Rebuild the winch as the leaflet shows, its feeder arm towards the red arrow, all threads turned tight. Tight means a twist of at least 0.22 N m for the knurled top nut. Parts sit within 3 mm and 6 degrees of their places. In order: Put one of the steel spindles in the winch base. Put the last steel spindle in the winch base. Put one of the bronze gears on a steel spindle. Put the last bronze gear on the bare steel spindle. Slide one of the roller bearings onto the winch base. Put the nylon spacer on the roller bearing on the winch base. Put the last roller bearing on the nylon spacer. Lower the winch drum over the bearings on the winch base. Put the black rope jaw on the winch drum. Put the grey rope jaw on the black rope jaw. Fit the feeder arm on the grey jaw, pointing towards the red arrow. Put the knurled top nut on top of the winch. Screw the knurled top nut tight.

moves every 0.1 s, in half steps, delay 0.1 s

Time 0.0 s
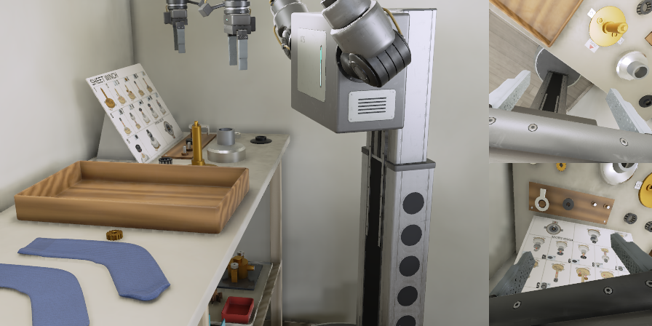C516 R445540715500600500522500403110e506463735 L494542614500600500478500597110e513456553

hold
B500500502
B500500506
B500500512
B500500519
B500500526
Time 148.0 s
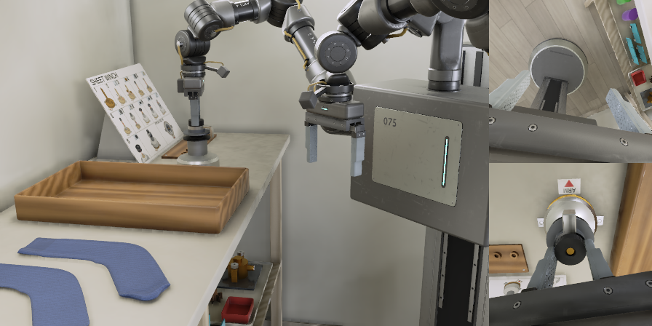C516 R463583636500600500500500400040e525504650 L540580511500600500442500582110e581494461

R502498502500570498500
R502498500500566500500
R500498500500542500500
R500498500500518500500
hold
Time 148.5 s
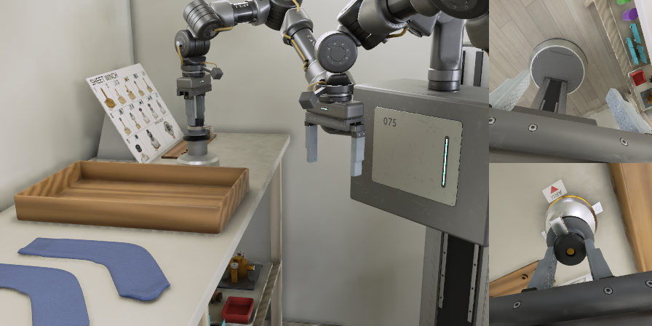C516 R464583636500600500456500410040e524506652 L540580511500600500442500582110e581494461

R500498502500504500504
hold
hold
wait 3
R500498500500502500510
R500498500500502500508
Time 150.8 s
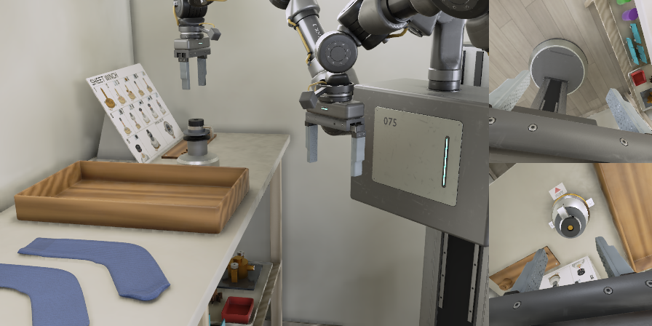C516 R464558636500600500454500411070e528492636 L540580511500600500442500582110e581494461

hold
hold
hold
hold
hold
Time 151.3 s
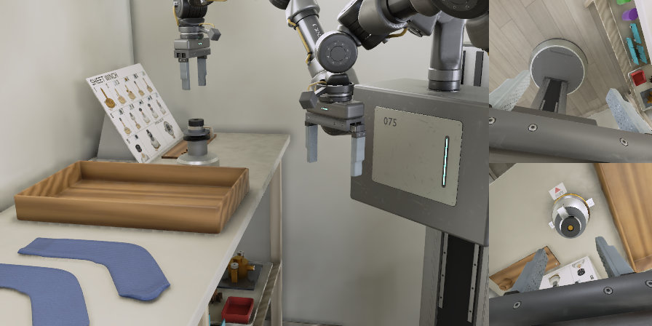C516 R464558636500600500454500411070e528492636 L540580511500600500442500582110e581494461

hold
hold
hold
hold
hold
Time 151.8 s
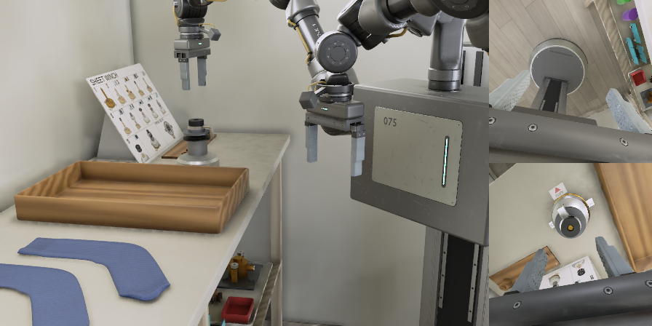C516 R464558636500600500454500411070e528492636 L540580511500600500442500582110e581494461

done
